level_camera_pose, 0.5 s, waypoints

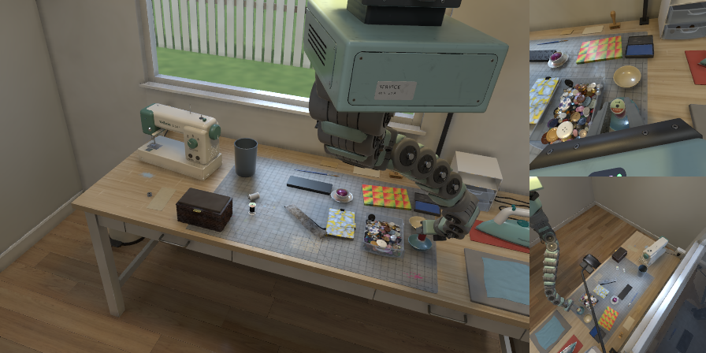R 638 974 1162, -1 72 69, 100 0 2, 29. Base. Camera 1060, 2 55 84, 100 -4 0
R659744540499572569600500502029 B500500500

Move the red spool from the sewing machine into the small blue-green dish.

R660751541499572569600500502000
